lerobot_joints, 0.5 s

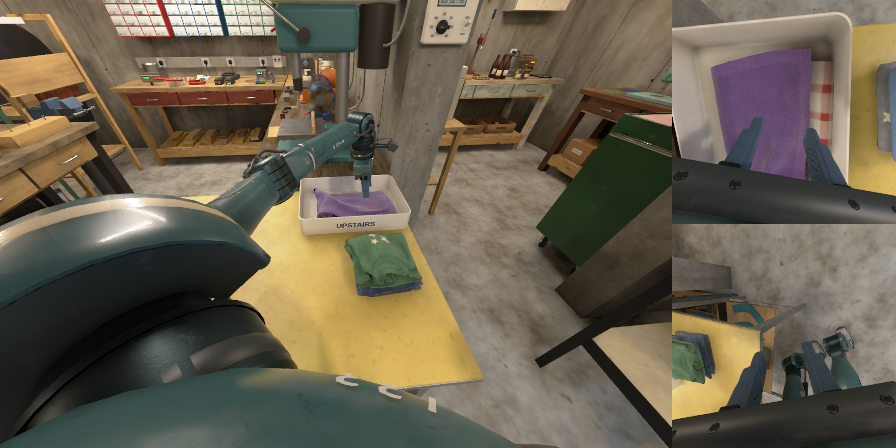R joints 71 76 -61 139 -89 79 85, 341 -211 1018, 23 29 -93, -35 -87 -36, 42. L joints 70 42 -51 47 -113 88 -59, 615 434 935, 18 -9 -98, -83 -55 -10, 48. Torso joints 404. Base. Head 45 41. Camera 89 59 1340, 54 53 -66, 70 -71 0
{"right_j1.pos": 70.7, "right_j2.pos": 75.8, "right_j3.pos": -61.2, "right_j4.pos": 139.2, "right_j5.pos": -89.3, "right_j6.pos": 78.6, "right_j7.pos": 85.5, "right_grip.pos": 38, "left_j1.pos": 70.0, "left_j2.pos": 42.1, "left_j3.pos": -51.0, "left_j4.pos": 47.3, "left_j5.pos": -112.7, "left_j6.pos": 87.5, "left_j7.pos": -58.7, "left_grip.pos": 44, "t1.pos": 404.0, "forward.pos": 0.0, "left.pos": 0.0, "turn_left.pos": 0.0, "pan.pos": 44.6, "tilt.pos": 41.2}

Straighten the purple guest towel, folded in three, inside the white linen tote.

{"right_j1.pos": 70.7, "right_j2.pos": 75.8, "right_j3.pos": -61.2, "right_j4.pos": 139.2, "right_j5.pos": -89.3, "right_j6.pos": 78.6, "right_j7.pos": 85.5, "right_grip.pos": 38, "left_j1.pos": 66.3, "left_j2.pos": 38.0, "left_j3.pos": -49.8, "left_j4.pos": 45.3, "left_j5.pos": -113.5, "left_j6.pos": 79.7, "left_j7.pos": -43.8, "left_grip.pos": 41, "t1.pos": 404.1, "forward.pos": 0.0, "left.pos": 0.0, "turn_left.pos": 0.0, "pan.pos": 44.6, "tilt.pos": 41.3}
